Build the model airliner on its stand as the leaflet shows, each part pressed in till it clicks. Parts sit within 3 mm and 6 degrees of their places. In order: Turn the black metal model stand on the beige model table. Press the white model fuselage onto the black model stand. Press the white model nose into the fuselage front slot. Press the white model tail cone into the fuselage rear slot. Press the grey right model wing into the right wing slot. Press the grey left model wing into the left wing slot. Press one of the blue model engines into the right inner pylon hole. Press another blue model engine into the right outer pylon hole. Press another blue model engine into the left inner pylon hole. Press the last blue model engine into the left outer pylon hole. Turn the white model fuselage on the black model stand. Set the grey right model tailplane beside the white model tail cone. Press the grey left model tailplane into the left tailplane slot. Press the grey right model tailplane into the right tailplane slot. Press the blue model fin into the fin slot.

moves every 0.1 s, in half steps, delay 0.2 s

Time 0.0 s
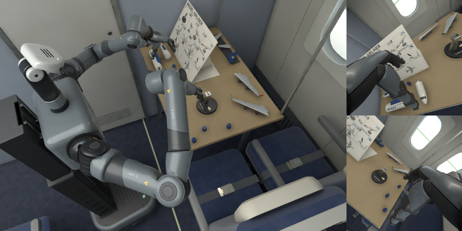C557 R497698391501600500588499547096t517487622i529606624m506607625r482607621e485680295 L471712479500600499412500452096t517513622i529394623m506393625r482393621e377716487

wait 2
Lr501511502
Lr504542495
Lr505564468
Lr504554450
Lr501527455
hold
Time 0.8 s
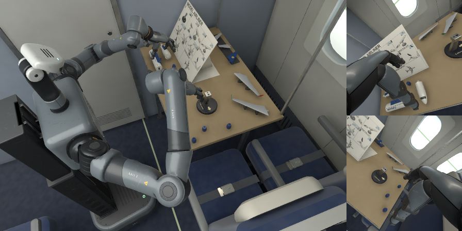C557 R497698391501600500588499547096t517487622i529606624m506607625r482607621e485680295 L471712479500600499412500452096t517513622i529394623m506393625r487447606e377716487

Lr500501492
Lr500499495
R499490492504496494500 L511502490t500494502i499506501m500506500
R501472480510490486500 L530506476t500489502i499511501m500512500
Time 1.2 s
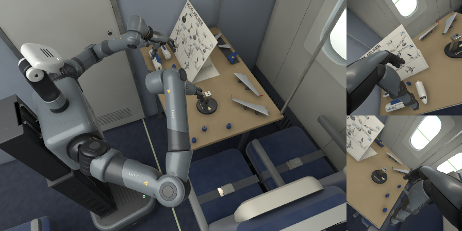C557 R497698391501600500588499547096t517487622i529606624m506607625r482607621e485680295 L471712479500600499412500452096t517513622i529394623m506393625r487461570e377716487

R502452465516484479500 L551510458t500488502i499511501m500512500
R505434449520480473500 L569514443t500489500i499512500m500512500
R503436450518482474500 L578516435497500499500t500490500i499512500m500512500
R502454465514486480500 L580518434495502498500t500491500i499511500m500512500
